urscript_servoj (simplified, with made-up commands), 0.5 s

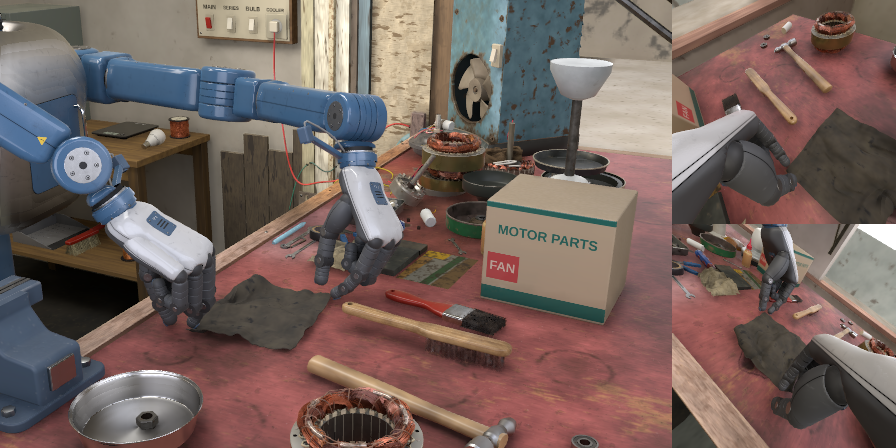R joints -25 130 2 116 98 -19 37, 662 -411 902, -6 10 -99, 99 14 -5, 3, tips 22 48 176, 22 85 178, 9 62 106, -14 57 94, -30 56 84. L joints 89 -14 -80 28 90 -74 22, 853 -246 912, -44 -12 -89, -84 42 35, 5, tips 21 -47 176, 22 -85 178, 9 -62 105, -14 -57 92, -31 -56 84. Torso joints 240. Camera 1200 -1400 1452, -27 90 -34, 96 28 0
right: servoj([-0.4349, 2.2721, 0.0417, 2.0283, 1.7085, -0.3283, 0.6524])
right: rq_move(248)
right: set_thumb([0.022, 0.048, 0.176])
right: set_index([0.022, 0.085, 0.178])
right: set_middle([0.009, 0.062, 0.106])
right: set_ring([-0.014, 0.057, 0.094])
right: set_little([-0.030, 0.056, 0.084])
left: servoj([1.5616, -0.2357, -1.3951, 0.4950, 1.5741, -1.2927, 0.3881])
left: rq_move(246)
left: set_thumb([0.021, -0.047, 0.176])
left: set_index([0.022, -0.085, 0.178])
left: set_middle([0.009, -0.062, 0.105])
left: set_ring([-0.014, -0.057, 0.092])
left: set_little([-0.031, -0.056, 0.084])
set_torso([0.240])

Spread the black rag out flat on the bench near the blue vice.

right: servoj([-0.4490, 2.2773, 0.0397, 2.0259, 1.6990, -0.3204, 0.6630])
right: rq_move(244)
right: set_index([0.021, 0.090, 0.179])
right: set_middle([0.009, 0.062, 0.105])
right: set_ring([-0.014, 0.057, 0.093])
right: set_little([-0.030, 0.055, 0.084])
left: servoj([1.5829, -0.1395, -1.3947, 0.6592, 1.6036, -1.2827, 0.3494])
left: rq_move(249)
left: set_thumb([0.021, -0.049, 0.176])
left: set_middle([0.008, -0.062, 0.106])
left: set_ring([-0.014, -0.058, 0.093])
left: set_little([-0.030, -0.056, 0.084])
set_torso([0.244])
